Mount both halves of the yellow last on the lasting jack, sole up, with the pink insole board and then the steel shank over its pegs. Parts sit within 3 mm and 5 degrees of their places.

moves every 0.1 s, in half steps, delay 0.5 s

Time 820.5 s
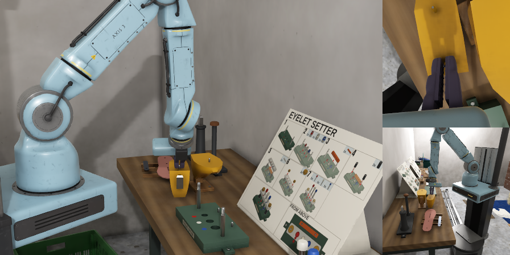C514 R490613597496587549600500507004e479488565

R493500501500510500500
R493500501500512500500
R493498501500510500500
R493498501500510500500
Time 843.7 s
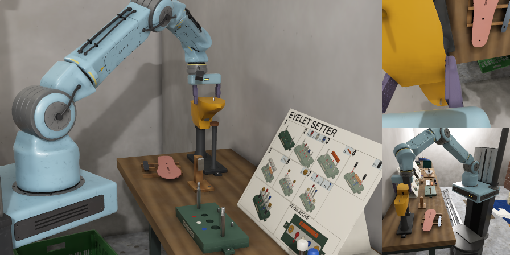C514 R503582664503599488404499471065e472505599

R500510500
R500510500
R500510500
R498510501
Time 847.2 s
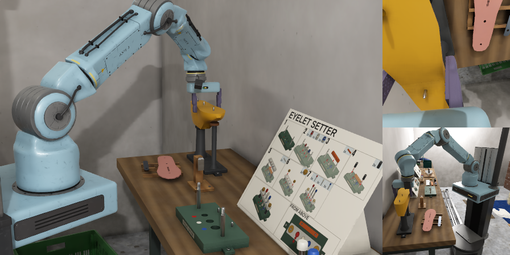C514 R503586664503599488404499471072e472506600

R488510497494562502500
R485510497494564502500
R486510498494564502500
R486508498494564502500
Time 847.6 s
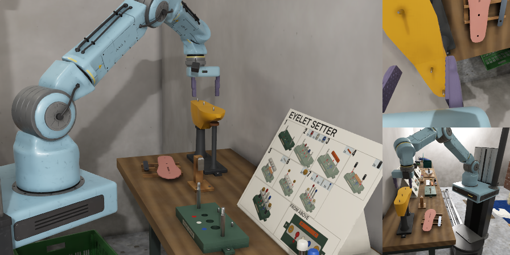C514 R502573663501599486401499489066e468501599

R486508498495564504500
R488508497495562504500
R488508497494564505500
R487508500495564506500
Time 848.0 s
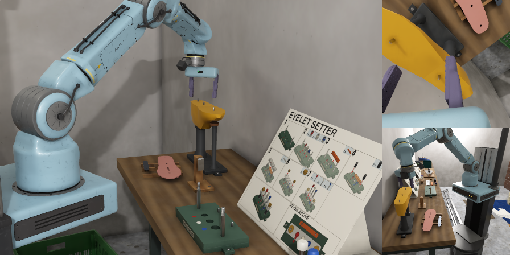C514 R499575663493598483407499536066e467503601

R486510501496564505500e505496491
R486508501496564505500
R487508500498564507500
R488508501499564506500
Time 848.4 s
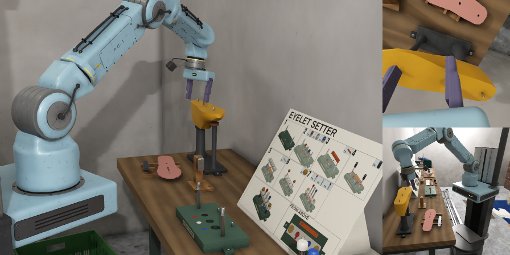C514 R496577662482597485435499576066e467503602

R488508501501564507500
R487506503501564507500
R490508500501564507500
R488508501502564506500
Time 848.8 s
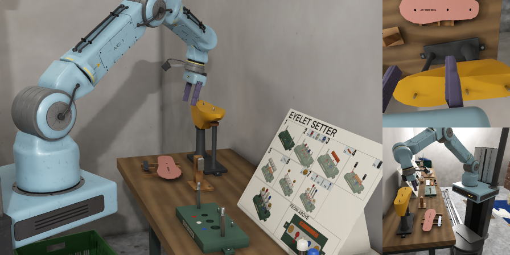C514 R493579662473596494478500598066e467501600

R490508500502564506500
R490508503502564506500
R491508502504564505500
R491506502504564505500
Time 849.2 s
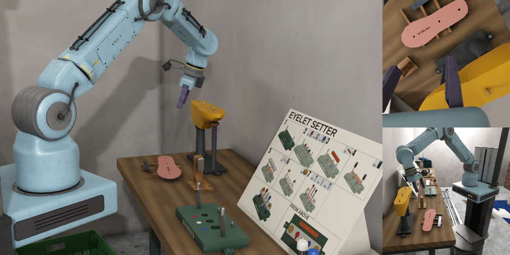C514 R490581663469595509526500596066e465497597

R493508501504564505500
R494518502505562504500
R493544501507558502500
R493572501506552501500
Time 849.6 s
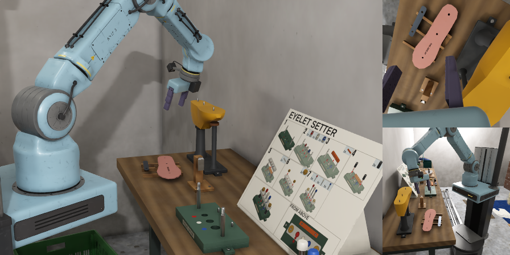C514 R488582663474593525569500573066e461492595

R497594500503538500500
R497606500501522502500
R499608498501510502500
R500602500500504500500
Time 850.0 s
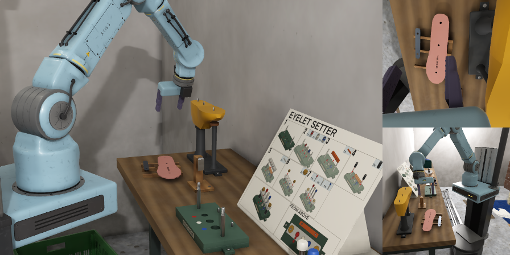C514 R486587664486591539594500534066e456488595

R500584500
R500560500
R500530500
hold
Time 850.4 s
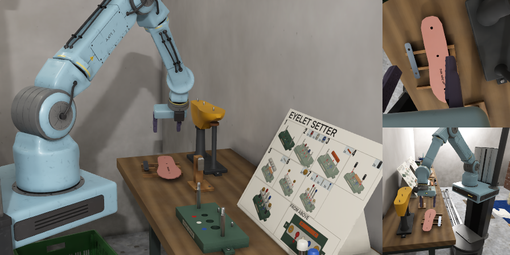C514 R486609664494591542599500514066e463498600

hold
hold
R501514484
R501528472
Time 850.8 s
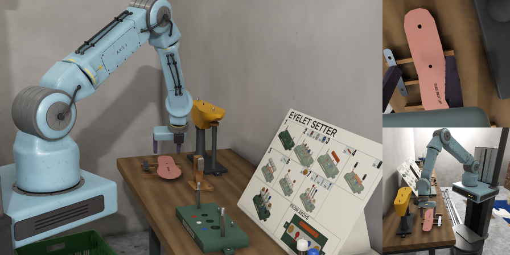C514 R486623663494591541599500513066e471508602

R501532472
R499528486500500500497
R494524492
R494516495
R493508498
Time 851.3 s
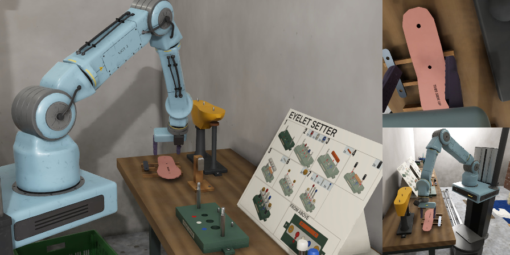C514 R486625661494591542599500514066e475510600

hold
hold
R500498500500500500460
R500498500500500500460
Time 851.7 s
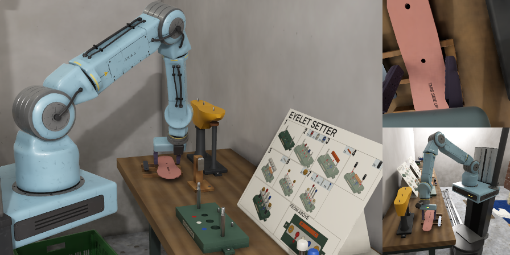C514 R485630658494591542599500514063e481514597

R500500500500500500460
R500500500500500500490
R500500500500500500490
R500500500500500500490
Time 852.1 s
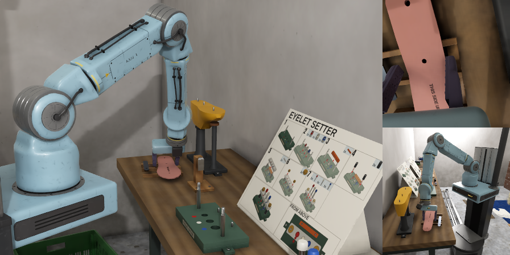C514 R485631658494591541599500514062e481514597

hold
hold
hold
hold
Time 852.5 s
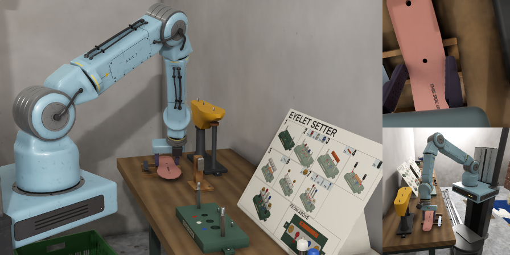C514 R485631658494591541599500514054e481514597

R500474500
R500442500
R500414500e442428497
R501400502e431422493
R507394502500498500500e424424490
R511394504
R522394508500496500500
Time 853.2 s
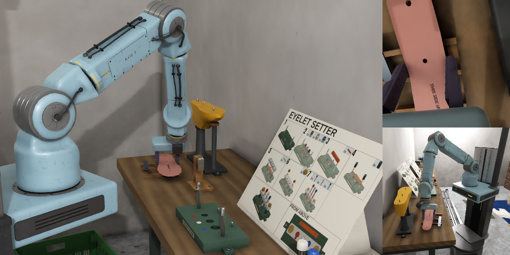C514 R485625658494591542599500514054e477508597

R531398511500494500500
R548410516500492500500
R563418519500490500500
R575430525500486500500
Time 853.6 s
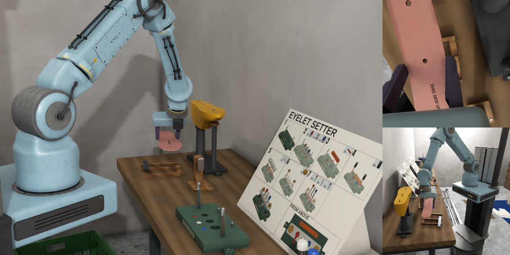C514 R486603659494591542599500514054e462492595

R579444527500486500500
R562478521500490500500
R540504512503492500500
R518512507
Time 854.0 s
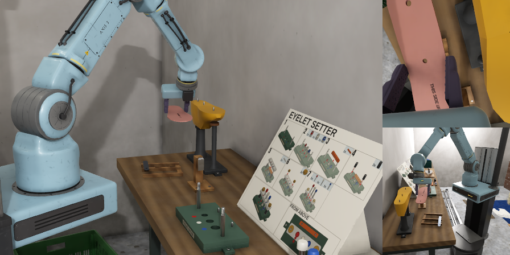C514 R496582662491591541598500520054e456487592

R507512502
hold
hold
hold
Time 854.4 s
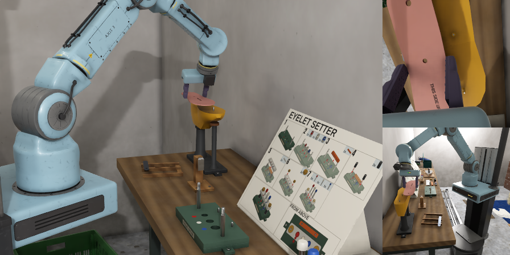C514 R509576666487590541596501529054e463493594

R512502519
R525504536497500500500
R528508539
R520506530
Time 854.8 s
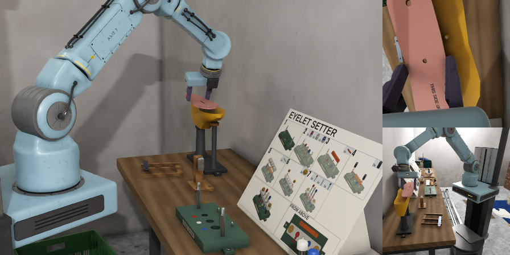C514 R510577666487590541596500529054e464494595

R512504516
R506504508
R501504502
hold
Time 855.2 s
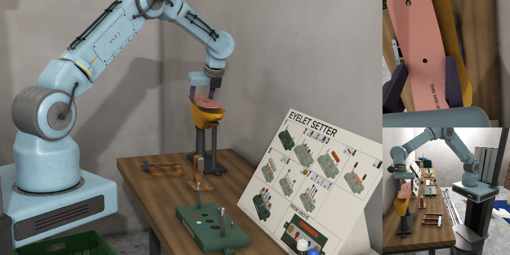C514 R514578672487591540596501529054e467500599

hold
hold
R500502500
R500506500500502500500
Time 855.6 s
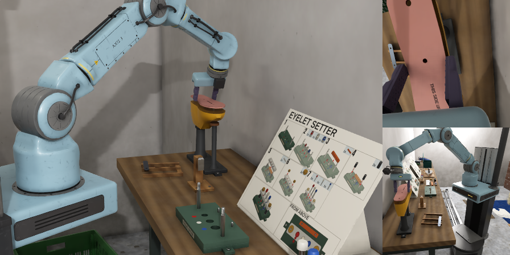C514 R516579674487591540596501529054e468503601

R500508500
R500508500
R500510500
R500508500
R500506500500498500500
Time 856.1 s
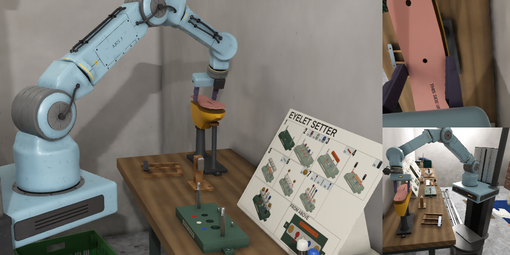C514 R516579674488591540596501528054e468503601

R500506500
R500508500
R500510500
R500508500
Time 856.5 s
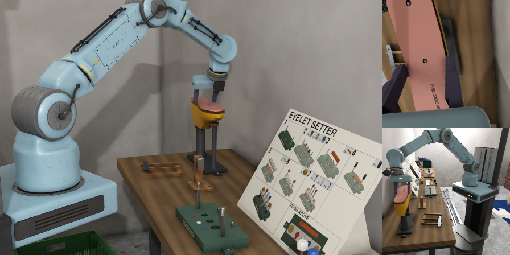C514 R516581674488591540596501528054e468504601

hold
hold
R500500500
hold
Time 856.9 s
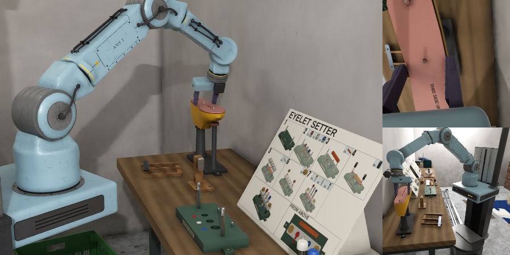C514 R516583674487591540596500529054e469505601

hold
hold
R500502500500500500511
R501504502
R501506502
hold
R500506500
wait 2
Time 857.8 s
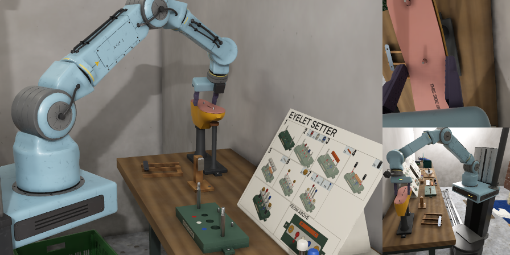C514 R516583674487591540596500529059e469505601

R503500500
R504492502
R506474501
R497460500500500500460
R470464488503502500500
R440478478503504500500
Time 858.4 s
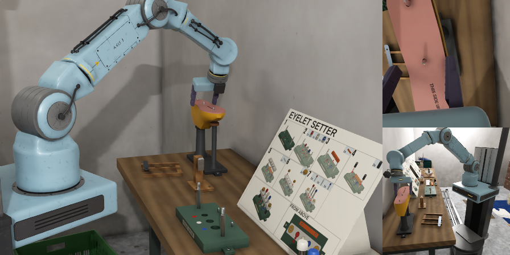C514 R516583674487591540596500529066e469505601

R420500469503506500500
R410520466503508500500
R407530466501508502500
R407532466501508502500
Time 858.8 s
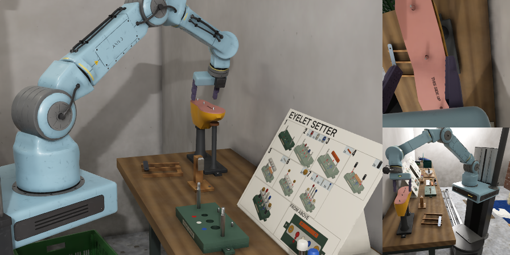C514 R514576674487590541596501528056e467501600

R410540466503508500500
R416550467503508500500
R423562469501506502500
R435572475500504500500
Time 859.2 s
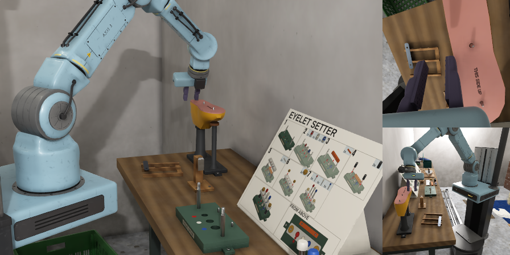C514 R496579667489589543597500523026e456488594

R455572482500504500500
R469566486
R477564490501502502500
R481570492
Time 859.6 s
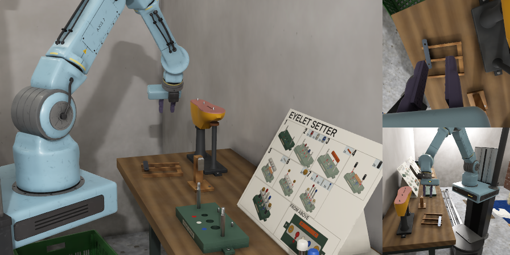C514 R477590660492589546598500518026e453484591

R489574493e614586477
R493572498
R494560502502502499500
R500546500
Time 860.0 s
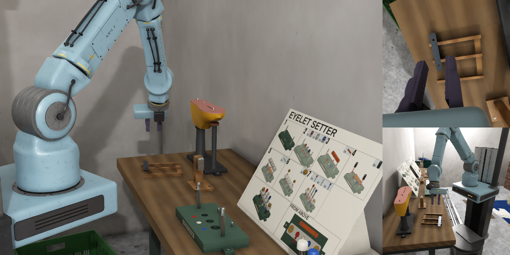C514 R469605656493588546599500516026e466491589

R502524499
hold
hold
hold
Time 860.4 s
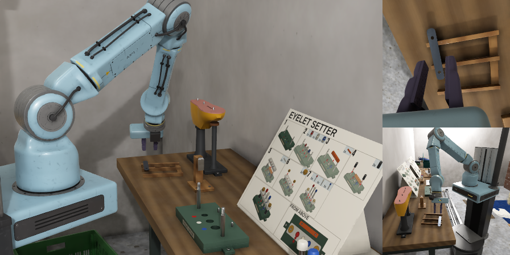C514 R467620656493588546599500515026e486509586

R490516497
R482528496498500501500
R485532497
R489526499500502500497
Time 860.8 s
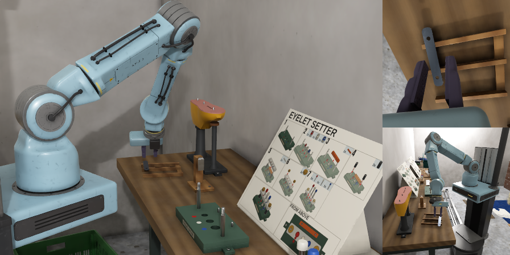C514 R467623656494588547599499515026e489513586

R492520499
R492514499
R494506499
R497502500
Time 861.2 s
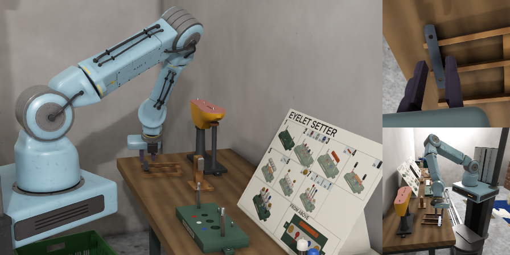C514 R464628655493589546599500515026e491518587

hold
R500500500500500500477
R500500500
hold
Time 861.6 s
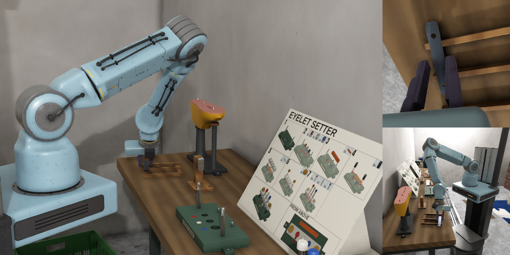C514 R463631655494588546599500514023e493523587

hold
hold
hold
hold
hold
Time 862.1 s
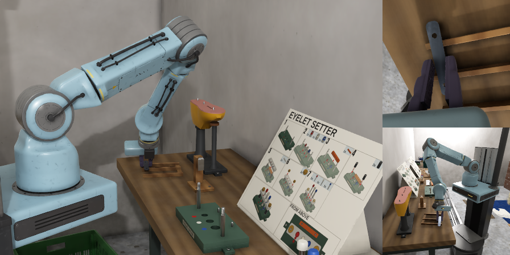C514 R462631655494588546599500514015e494523587

R500474500
R500446500
R500420500500498500500
R503408500
R508412504
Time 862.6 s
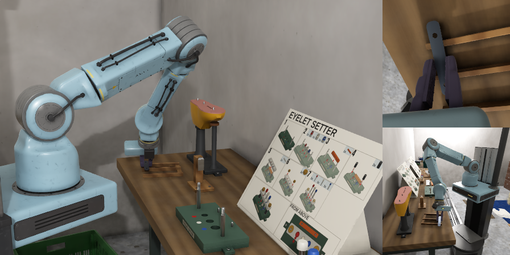C514 R462631655494588546599500514014e493523587

R511426507500498500500
R517432512
R525428519500498500500e384434524
R530430522500496500500
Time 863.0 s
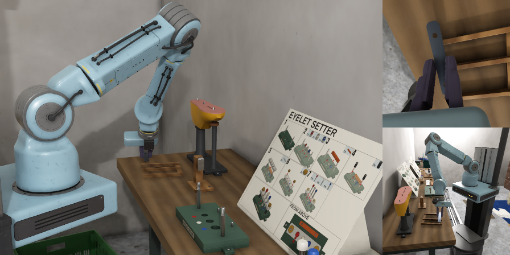C514 R463618655493588546599500514014e483504586

R545434526500496500500
R559438533500494500500
R570444542499494498500
R580458547499492498500
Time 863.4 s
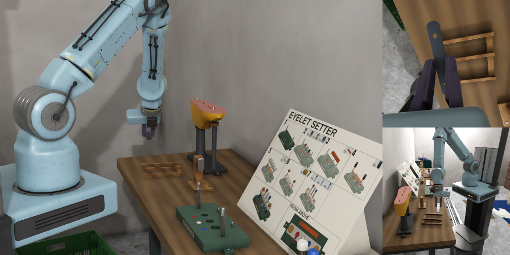C514 R466601657493588547599500515014e460487589

R582468550500492500500
R586472549501492502500
R585472551500492500500
R584474549502492499500
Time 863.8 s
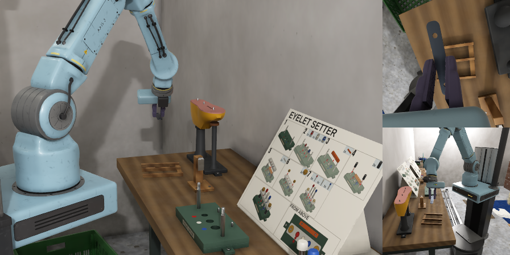C514 R477587663491588546598500519014e451484592

R569482543502494499500
R550500529502496499500
R525510516
R508510507500498500500
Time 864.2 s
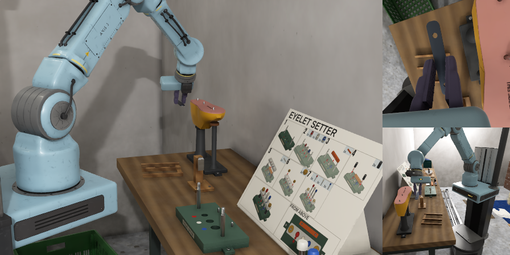C514 R495579674488589545597501525014e458493599

R501506502
hold
hold
hold
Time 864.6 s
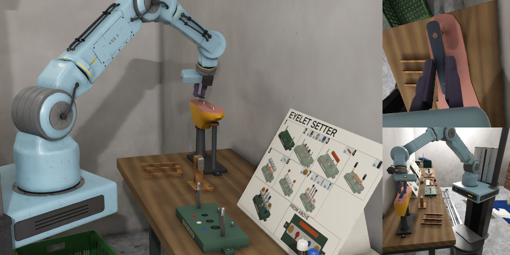C514 R508577682486589544596500529014e464502603

R500502500
R499508498
R497510500502502499500
R499510498
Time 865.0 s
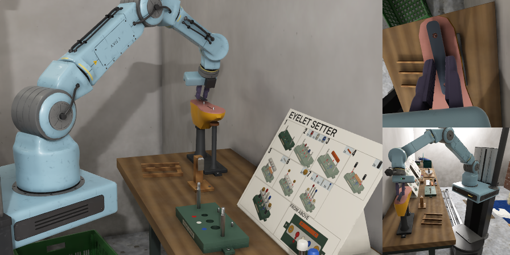C514 R508579682486589544595500530014e465503603

R500510500500500500500
R500512500
R500512500
R500510500
R500512500
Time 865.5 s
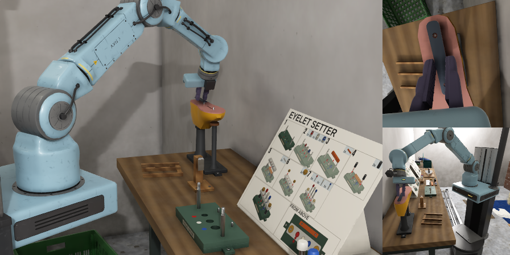C514 R508580682487588545596500529014e465503603

R500500500
hold
hold
hold
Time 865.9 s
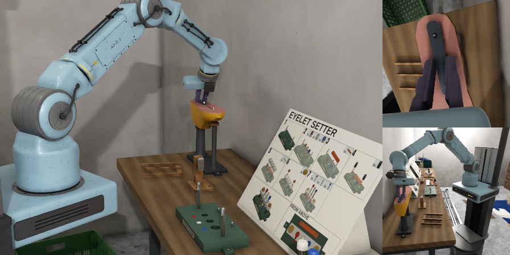C514 R508582682486588545596500529014e465504604

hold
hold
R500500500500500500511
hold
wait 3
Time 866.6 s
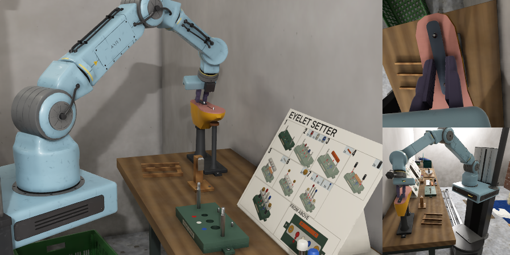C514 R508582682486588545596500529014e465504604

hold
hold
hold
R503494500
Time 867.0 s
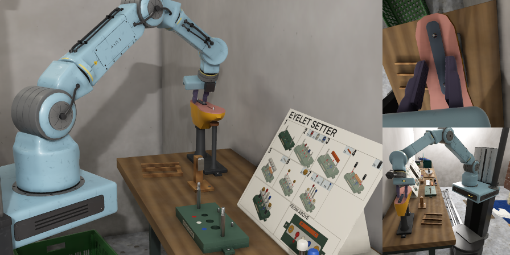C514 R508582682486588545596500529025e465504604

R506486501
R504472502
R500458500500500500540
R493436491500500500540
R484424479500500500540
R472422464500500500532
R465434451
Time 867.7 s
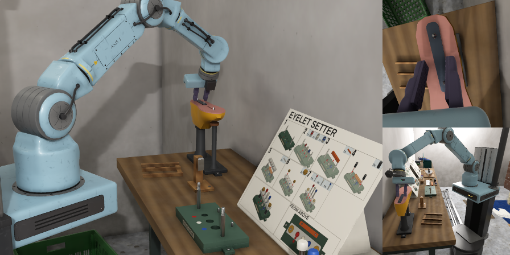C514 R509579682486588545596500529025e465503603

R468452452
R475468461
R486484478
hold
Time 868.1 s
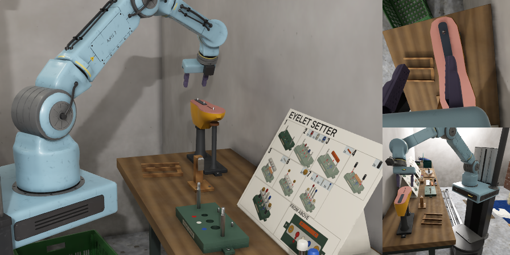C514 R505563678487588545596500529068e460494598

R500500500
hold
hold
hold
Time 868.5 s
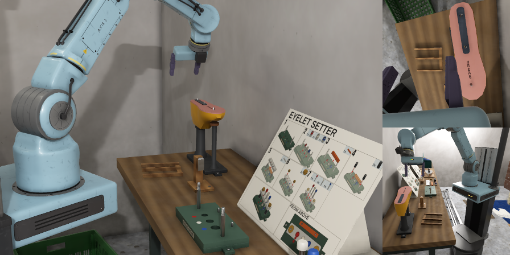C514 R500556669487588545596500529072e454484591

hold
hold
hold
hold
